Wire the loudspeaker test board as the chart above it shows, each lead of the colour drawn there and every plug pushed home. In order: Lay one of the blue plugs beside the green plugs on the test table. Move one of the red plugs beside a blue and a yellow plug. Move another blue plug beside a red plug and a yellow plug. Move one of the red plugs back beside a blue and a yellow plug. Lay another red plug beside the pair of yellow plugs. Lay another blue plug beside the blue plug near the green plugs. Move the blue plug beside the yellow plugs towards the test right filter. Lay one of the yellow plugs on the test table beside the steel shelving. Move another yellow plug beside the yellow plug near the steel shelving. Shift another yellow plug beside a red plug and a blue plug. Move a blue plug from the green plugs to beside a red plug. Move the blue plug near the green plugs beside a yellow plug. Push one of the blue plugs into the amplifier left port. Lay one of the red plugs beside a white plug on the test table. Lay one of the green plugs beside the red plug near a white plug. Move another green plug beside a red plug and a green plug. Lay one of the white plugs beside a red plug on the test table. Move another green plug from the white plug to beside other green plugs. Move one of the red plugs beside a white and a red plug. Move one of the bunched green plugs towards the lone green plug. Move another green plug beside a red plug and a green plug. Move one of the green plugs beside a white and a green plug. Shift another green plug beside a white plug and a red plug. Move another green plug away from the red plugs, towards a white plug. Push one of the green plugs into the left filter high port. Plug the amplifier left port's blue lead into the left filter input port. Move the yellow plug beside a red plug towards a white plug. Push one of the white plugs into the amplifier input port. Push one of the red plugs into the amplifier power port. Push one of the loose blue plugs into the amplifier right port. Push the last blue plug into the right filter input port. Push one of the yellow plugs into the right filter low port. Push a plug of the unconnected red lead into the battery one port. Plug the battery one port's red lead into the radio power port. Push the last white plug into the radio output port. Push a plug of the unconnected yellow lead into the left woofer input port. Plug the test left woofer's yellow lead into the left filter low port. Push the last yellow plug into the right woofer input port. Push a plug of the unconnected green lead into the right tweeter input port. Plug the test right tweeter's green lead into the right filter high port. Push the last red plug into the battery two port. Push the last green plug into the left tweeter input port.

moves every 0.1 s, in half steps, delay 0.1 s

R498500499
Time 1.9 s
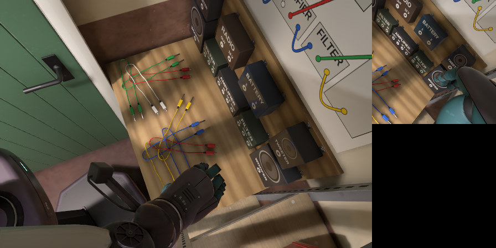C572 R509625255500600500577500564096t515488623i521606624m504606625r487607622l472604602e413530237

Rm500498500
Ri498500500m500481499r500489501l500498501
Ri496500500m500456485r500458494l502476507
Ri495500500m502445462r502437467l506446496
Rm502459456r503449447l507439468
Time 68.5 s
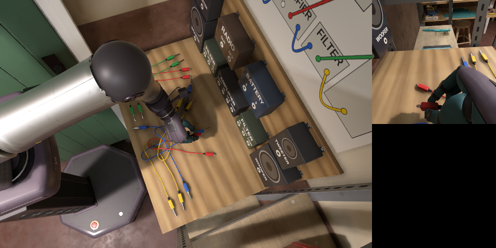C572 R521710306564577508513500401002t513534625i516557626m506545563r490543555l478542550e480590299

R508516538500446500500
R506518540500446500500t503514496i502486495
R503522544502446500500t503516495i502484494
R503526546502448500500t504518494i503482493
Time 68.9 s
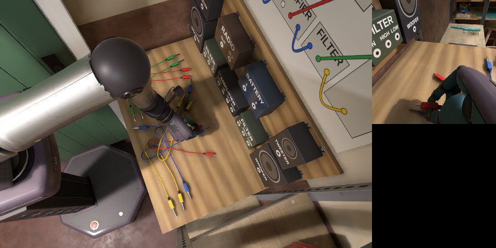C572 R522713313559577525541499409002t513534625i516556626m506545563r490543555l478542550e480591301

R501530545502450500500t503516495i502484494
R499534543500454500500t504518494i503482493
R504534538500464500500t504520493i503480492
R508532530500474500500t504522492i504478491
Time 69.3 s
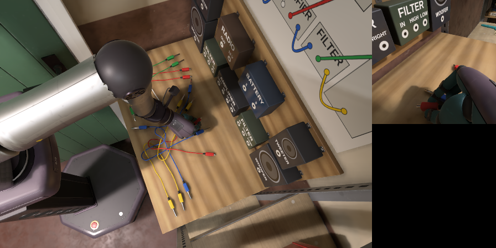C572 R523718321550577540563500422001t513534625i518556626m506545563r490543555l478542550e480594302

R510526522t504524491i499477489
R507520514t506519493i493484492
R505512507t509512496i500487494m500499502r500499502l500499501
Rt509500499i500500498m500500504r500498506l501499503
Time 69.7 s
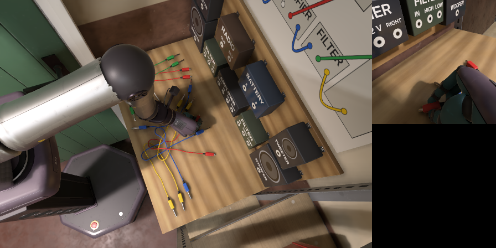C572 R524721325546577544569500428000t507537623i516556626m506545563r490543556l478542550e481598303

Rt507491501i499508499m500498508r500496507l501498508
Rt505490501i498509499m500499508r500498507l501498505
Rt502491501i498509499l500499503
Rt500492501i499504500r500501503l500500502
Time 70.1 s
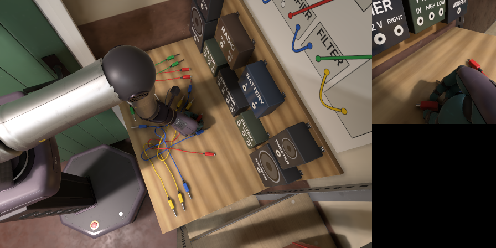C572 R524723325546577544570500428009t516530624i515564625m507543572r490540564l479539557e481599304

Rm500500502r500500502l500500502
R498498498i500499501
R498492498t500505500i501499500
R496480497t500509499i501497499m500500498r500501498l500500499
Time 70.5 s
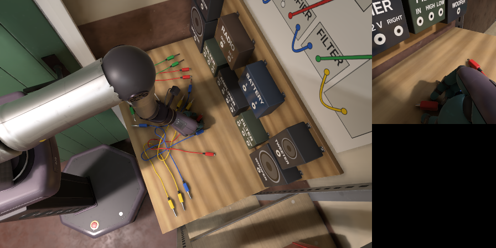C572 R524722325546577544570500428015t516525625i515567625m507543574r490540566l479539559e481599304

R495458495m500500497r500500497l500500497
R492438490t499498500i499501500m500500501r500500501l500500501
R490434488i499502501r500500502
R490440488l500500502
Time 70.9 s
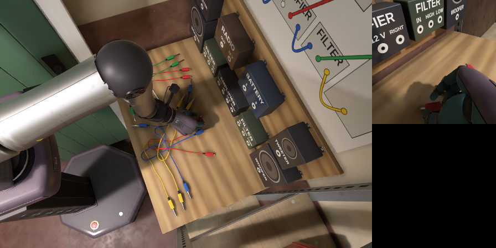C572 R523716325546577544569500428009t516530624i515565625m507543573r490540565l478539558e480594303

R491460492
R495478495l501500500
hold
hold
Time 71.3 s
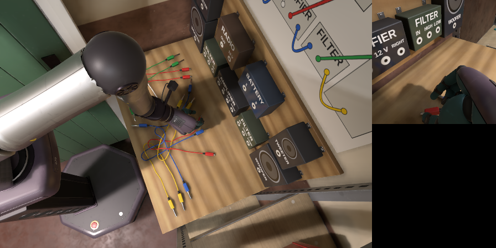C572 R522710324546577544569500428013t515527624i515567625m507543575r490540566l479539559e478587301

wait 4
R498498498
hold
hold
R491496492500504498500t500501500i500499500
R480494486500508498500
R463492474500518500500
R444488464502526500500
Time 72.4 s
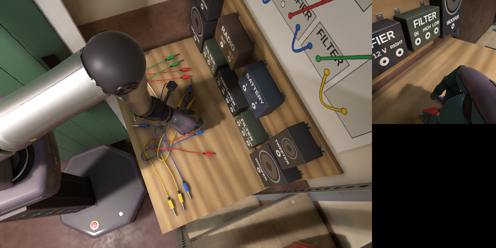C572 R522710323547577544568500427012t515527624i515566625m507543575r490540566l479539559e478587301

R426484452500536500500
R416482442500542500500
R417482436500544500500
R429482428500546500500
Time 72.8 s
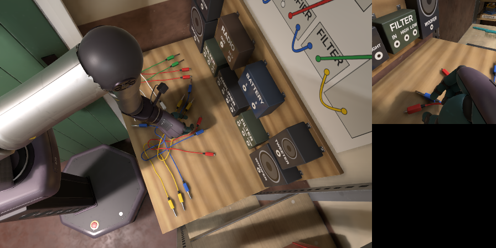C572 R512708316553577536556500417012t515528624i515566625m507543575r490540566l479539559e477585303

R454486425500546500500
R484490421500548500500
R519496426500548500500
R550500437500548500500
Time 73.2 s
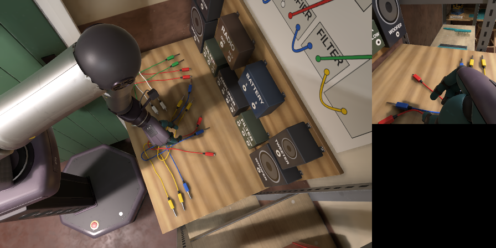C572 R504706305560577522534500406012t515528624i515566625m507543575r490540566l479539559e477584301

R570504457500544500500
R575506473500538500500
R564506487500530500500
R548504494500522500500
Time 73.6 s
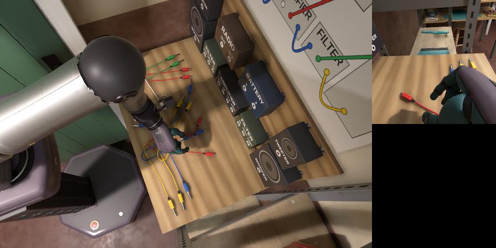C572 R513706296564577506510500400012t515528624i515566625m507543575r490540566l479539559e479585296

R529500496
hold
R505498497
hold
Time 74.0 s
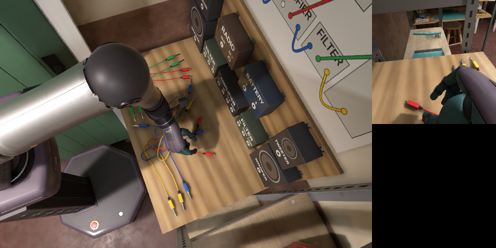C572 R519707295564577500500500400012t515528624i515566625m507543575r490540566l479539559e480586295

hold
R507506495500502500500
R516512493500504500500
R531526486500508500500
R545536481500512500500
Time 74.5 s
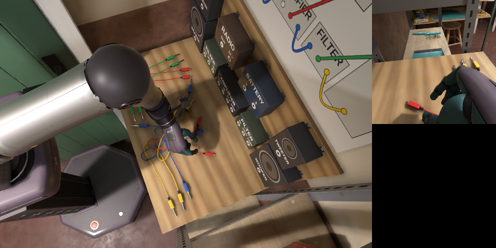C572 R520707295564577500500500400012t515528624i515566625m507543575r490540566l479539559e480587295

R553546478500514500500
R553550478500512500500
R546548483500510500500
R535546487
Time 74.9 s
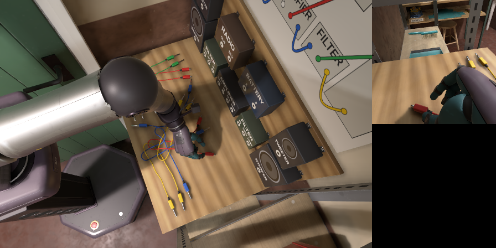C572 R528714292564577495493500400012t515528624i515566625m507543575r490540566l479539559e483594294

R522540490
R511534494
R505524497
R500516498
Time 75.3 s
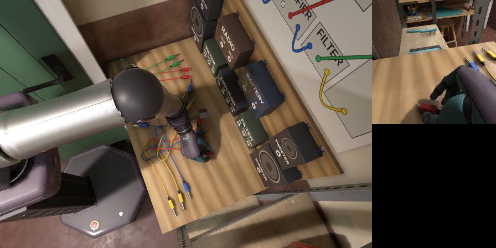C572 R533721290564577493490499400012t515528624i515566625m507543575r490540566l479539559e485602294

hold
hold
hold
Rt499505500i500495500
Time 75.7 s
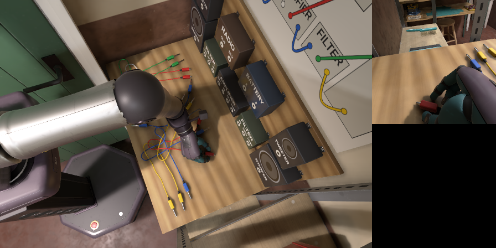C572 R533723290564577494490500400012t516528624i515566625m507543575r490540566l479539559e485603294

hold
Rt499505500i500494500
Rt499505500i501494500
Rt499505500i501494500
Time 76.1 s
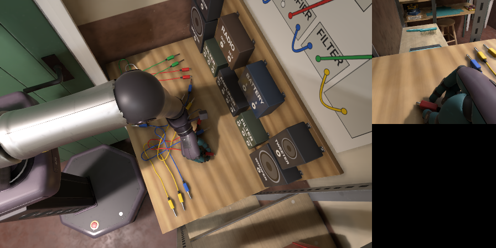C572 R533723290564577493490500400005t516532625i515561626m507543575r490540566l479539559e485603294

Rt499505500i501493500
Rt499505498i501495498
Rt500513496i502487495m500500498r500500498l500500498
Rt500520492i503481491m500500497r500500497
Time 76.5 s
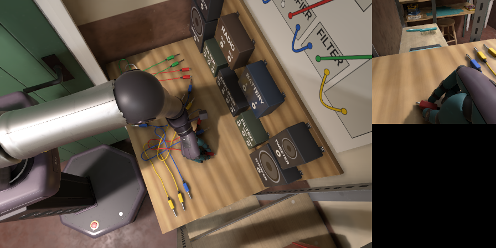C572 R533723290564577494490500400002t517533625i516558626m507543575r490540566l479539559e485603294

Rt501523491i504479491m500500497l500500497
Rt501523491m500500497r500500497
R498496498m500500497r500500497l501501498
R498490498m500500497r500500497l501501498
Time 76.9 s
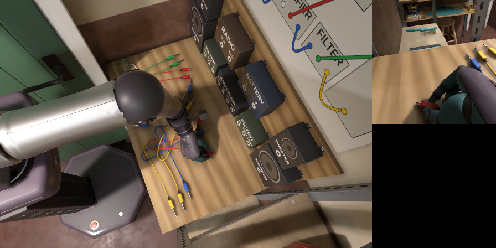C572 R533723290564577494490500400000t517535624i516557625m507543571r490540563l479539556e485604294

R498480498m500500497r500500497l501501498
R496470499t500516495i502485495m500500497l500500498
R494466499t500510497i502490497m500500497r500501497l500500498
R494468499m500500497l500500498
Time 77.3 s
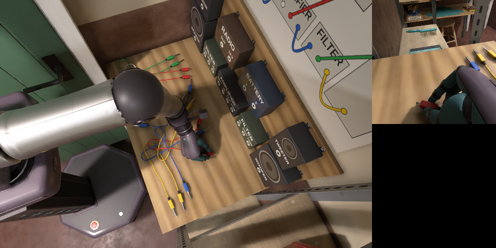C572 R533720290564577494490500400000t516535624i516558626m507543567r490540559l479540553e485602293

Rm500500497r500501498
R496488499r499501498l500501499
hold
Rm500501499r499501499l500501499
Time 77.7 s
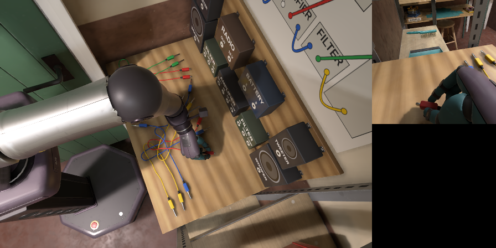C572 R532717290564577493490500400001t516535624i516558626m507544564r490542557l479541552e484598293

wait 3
R492492490500506498500
R481482482500512498500
R464466466500524500500
R448456455500534500500
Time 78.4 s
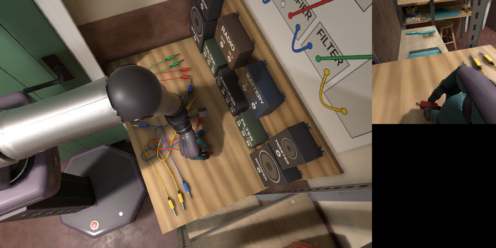C572 R531716289564576492488500401001t516535624i516558626m507545563r490542556l478542551e484597293

R436452446500542500500
R430456445500546500500t502511497i501488496r500501499
R429464447500548500500t502513496i502486495
R430472451500550500500t502516495i502484494
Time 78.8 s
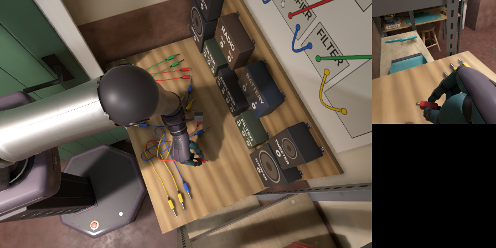C572 R523709282561576480469500405001t516535625i516558626m507545563r490542556l478542551e484591289

R436480454500550500500t502518494i503482493
R442486455500550500500t503520493i504480492
R448492455500550500500t502522491i504478490
R452498453500550500500t502518493i502480491m500501499
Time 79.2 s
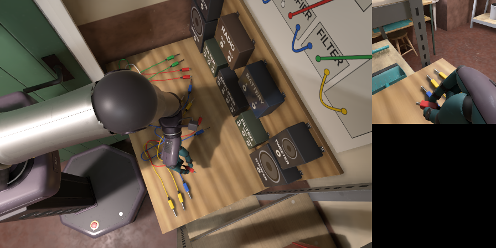C572 R512705274554576465445500416001t516535625i517558626m507545563r490543556l478542551e483588284

R455506450500550500500t503511496i497486494
R458512446500550500500t505509497i499489496
R459520442500550500500t504511497i501491497
R460528439500550500500
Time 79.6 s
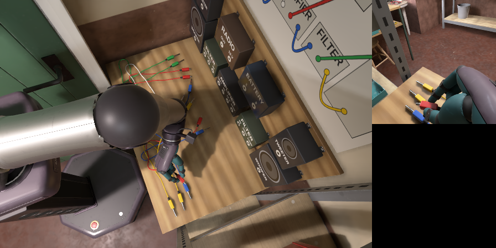C572 R505706266543576452425500434002t517534625i516557625m507545562r490543556l478542551e485589279

R456536434502550500500t500511497
R455544431502548500500
R453552433502546500500
R456556436500540500500
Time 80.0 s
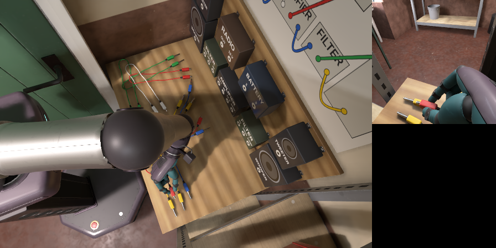C572 R498711256528577442410500456002t518534625i516557626m507545562r490543556l478542551e486594270

R464554446500530500500
R477548454500520500500t499511497i502489497
R488534469
R496524479
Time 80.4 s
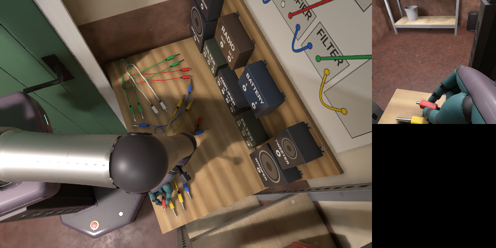C572 R492719246517577438404500474002t517535625i516558626m507545562r490543556l478542551e488601263

Rt499506498i501493497m500499503r500499502l500499501
Rt499499499i500502499m500497505r500498506l501498506
Rt499493499i499508499m499499507r500497507l501498505
Rt499493500i499508500m499500509r500499507l501499507
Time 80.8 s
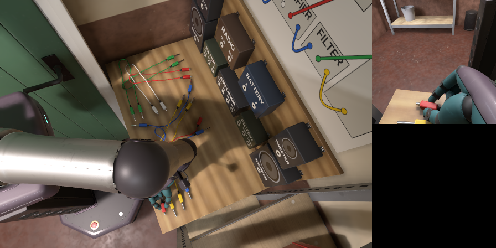C572 R491722244516577438403500476002t516534624i516558626m507544565r490541558l478540553e488604262

Rt499493500i499507500
Ri500503500m500499504r500500502l500500502
Rm500500502r500500502l500500501
hold
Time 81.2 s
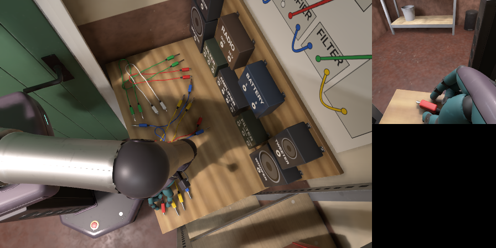C572 R491722244516577438403500475013t515527624i515567625m506544574r490540565l479539559e488604262

R498492500t500499501r500500501
R498480502
R497458505t500500501i499499500
R496440509t500501500
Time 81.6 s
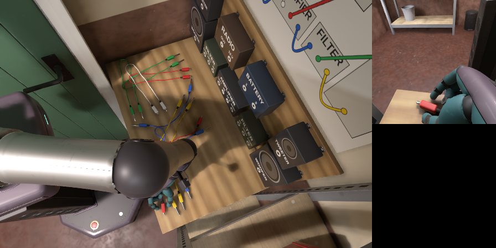C572 R492722244516577438403500475014t515526625i516567625m506544575r490540566l479539560e488603262

R495434513
R493442513
R494460509
hold
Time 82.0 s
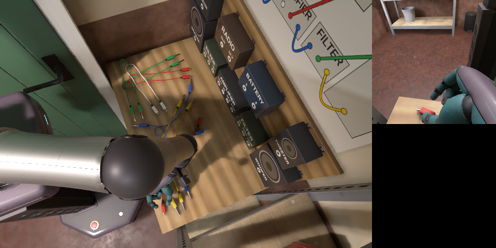C572 R491713246516577438403500475013t515527625i515566625m506544575r490540566l479539560e486595261

hold
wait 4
R498500502
hold
hold
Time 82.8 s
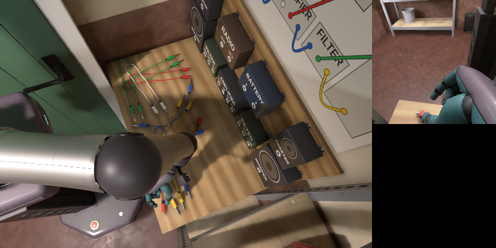C572 R491710246516577438403500475013t515527625i515566625m506544575r490540566l479539560e486592262

R499500506500496500500t500501500
R502498511500492500500
R504498521500482500500
R508496532500472500500e502498529
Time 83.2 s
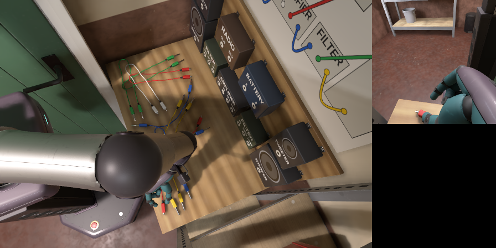C572 R491710247517577438403500474013t515527625i515566625m506544575r490540566l479539560e486593262

R509496545500462500500
R511496553500456500500
R511496557500452500500
R513496558500450500500
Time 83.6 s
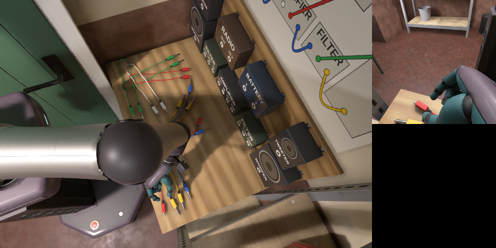C572 R493710253527577442409500458012t515528625i515566625m506544575r490540566l479539560e486592268

R513496558500450500500
R515496558500448500500
R515496558500448500500
R515496558500448500500
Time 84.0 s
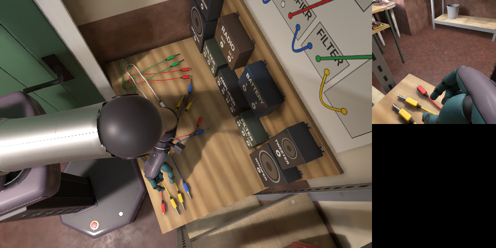C572 R496709262541577451424500435012t515528625i515566625m506544575r490540566l479539560e485590277

R515494556500450500500
R515494556500450500500
R515496556500450500500
R515496556500450500500
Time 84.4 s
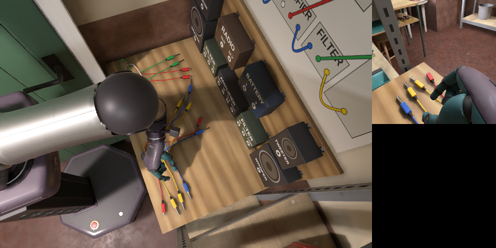C572 R499709272553577464444499417012t515528625i515566625m506544575r490540566l479539560e484589286

R515496554500448498500
R515496554500448498500
R515496554500448500500
R517496557500450500500
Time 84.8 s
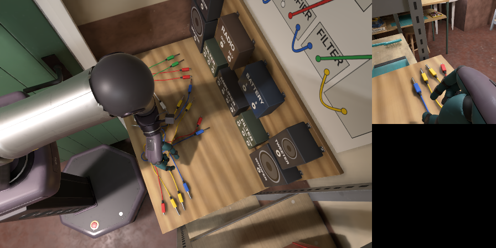C572 R502708281561577480469500405012t515528625i515566625m506544575r490540566l479539560e481588293

R517494555500450500500
R517494555500450500500
R517494555500448500500
R517496555500448500500
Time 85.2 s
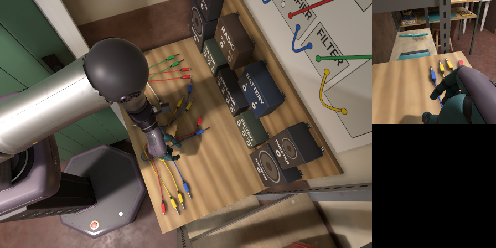C572 R505708291564577497496499400012t515528625i515566625m506544575r490540566l479539560e479586298

R519496555500448500500
R520496553502450500500
R519496549502454500500
R515496544502460500500
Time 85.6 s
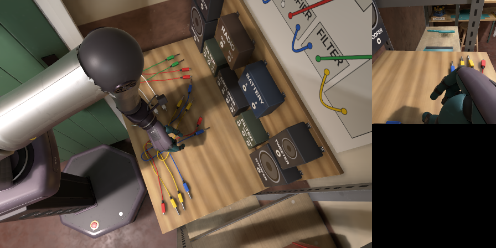C572 R508707301562577515524499403012t515528625i515566625m506544575r490540566l479539560e477585302

R512496533500468500500
R507496524500476498500
R503498513
hold
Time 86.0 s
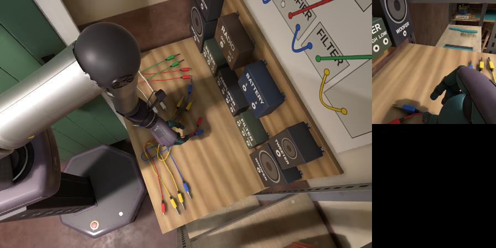C572 R510707307558577526542500409012t515528625i515566625m506544575r490540566l479539560e476584303

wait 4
R500498498
R501498496
hold
hold
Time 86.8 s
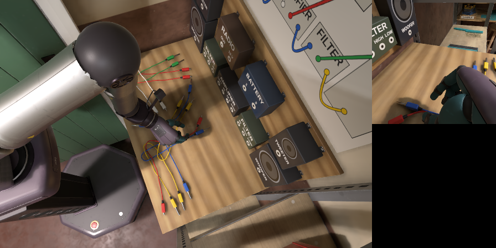C572 R510707308558576528544500410012t515528625i515566625m506544575r490540566l479539560e476584303

hold
hold
R508504500t500501500i500499500
R518512502t500502500
R536524505t500506499i501495499m500500499r500500499l500500499
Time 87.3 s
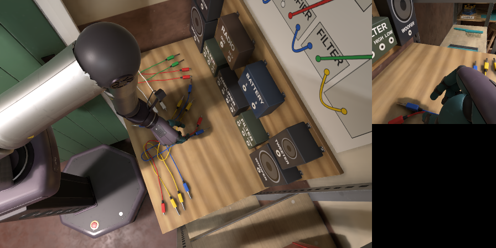C572 R511707308558576528544500410012t515528625i515566625m506544575r490540566l479539560e476584303

R551536509t500501500i500499500r500501500l500499500
R561542511i500499500r500500501
R563548511r500500501
R555548509m500500501
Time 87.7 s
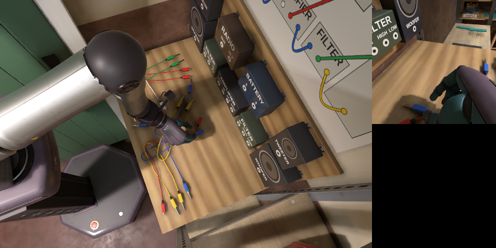C572 R519713310558576528544500410009t515530625i515564625m506544574r490540566l479538560e478589303

R541546509l500501500
R525542505
R514534503
R506526501
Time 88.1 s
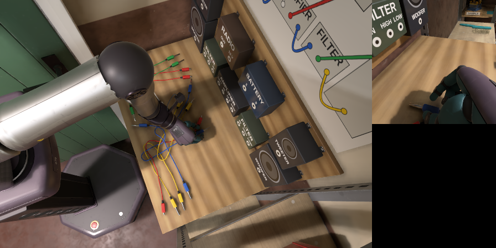C572 R525720311558576528544500410009t515530625i515564625m506543574r490540567l478539560e480596303

R500518498
hold
R498504498
hold
